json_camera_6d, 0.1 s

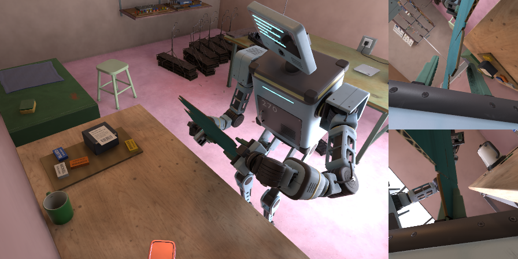R 96 51 1232, 43 26 -87, -71 69 -14, 3. L 139 63 949, -40 -29 87, -68 73 -7, 54. Base. Camera 1772, 5 -78 -63
{"right": {"position": [0.096, 0.051, 1.232], "rotation": [-0.561, -0.674, -0.481, -0.709, 0.691, -0.140], "gripper": 0.003}, "left": {"position": [0.139, 0.063, 0.949], "rotation": [0.611, 0.621, 0.491, -0.681, 0.729, -0.074], "gripper": 0.054}, "base": [0.000, 0.000, 0.000]}

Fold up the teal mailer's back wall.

{"right": {"position": [0.096, 0.051, 1.232], "rotation": [-0.561, -0.675, -0.479, -0.709, 0.690, -0.142], "gripper": 0.000}, "left": {"position": [0.135, 0.060, 0.956], "rotation": [0.609, 0.620, 0.495, -0.682, 0.728, -0.072], "gripper": 0.020}, "base": [0.000, 0.000, 0.000]}
